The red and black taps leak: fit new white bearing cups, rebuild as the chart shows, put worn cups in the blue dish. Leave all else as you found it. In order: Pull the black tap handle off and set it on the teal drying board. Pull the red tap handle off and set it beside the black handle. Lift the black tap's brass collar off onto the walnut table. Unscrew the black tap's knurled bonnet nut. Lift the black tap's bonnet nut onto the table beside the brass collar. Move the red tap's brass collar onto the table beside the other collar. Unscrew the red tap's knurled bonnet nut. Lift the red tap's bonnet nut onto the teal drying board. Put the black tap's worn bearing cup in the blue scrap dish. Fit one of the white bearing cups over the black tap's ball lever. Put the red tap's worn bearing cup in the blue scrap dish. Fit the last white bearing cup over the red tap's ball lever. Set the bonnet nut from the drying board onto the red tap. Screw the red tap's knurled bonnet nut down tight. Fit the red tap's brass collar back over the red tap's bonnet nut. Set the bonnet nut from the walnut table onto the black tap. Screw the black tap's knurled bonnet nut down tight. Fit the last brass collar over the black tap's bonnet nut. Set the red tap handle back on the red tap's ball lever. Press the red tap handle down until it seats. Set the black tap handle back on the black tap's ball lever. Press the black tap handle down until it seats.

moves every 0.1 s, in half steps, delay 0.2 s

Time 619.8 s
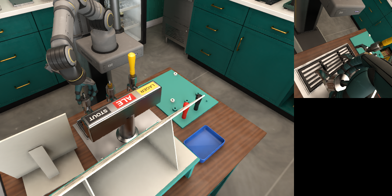C544 R444635385480595477564530570036t512514605i521562606m505563606e432566451

R503498492500648500500t500498500i499504500
R501498493499652498500m500501500
R501498491499654498500
R499498492499654498500
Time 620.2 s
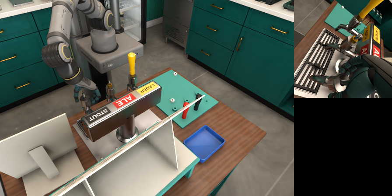C544 R444635384469595496594531510045t512511605i520568606m505569606e433560456

R497498493499654498500
R495498493500652500500
R493498494498652501500
R494498496498652501500
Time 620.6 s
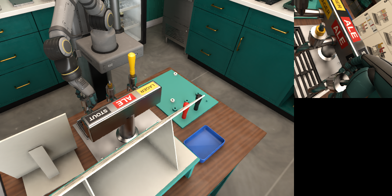C544 R444635384477595521571531436045t512511605i520568606m505568606e438554462

R495498498497654499500
R493498499496654500500
R494498500494654502500
R494498502486654508500
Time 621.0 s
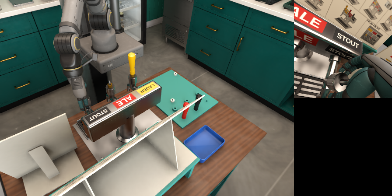C544 R444635384500595532500532405045t512511605i520568606m505568606e446551466

R498498505481654516500
R500496504478654526500e573520490
R500496504481652534500
R501496502488652539500
